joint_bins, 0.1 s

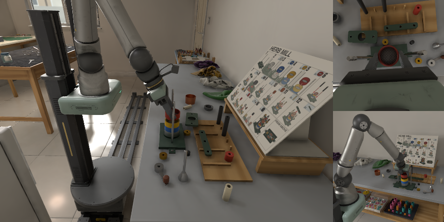R joints 68 21 26 126 43 18 96, 433 -284 913, 50 0 -86, 0 -100 0, 56. Torso joints 484. Base. Camera 398 -891 1240, 2 88 -47, 100 -1 3

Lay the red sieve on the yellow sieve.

129 129 129 128 129 127 127 112 128 128 128 128
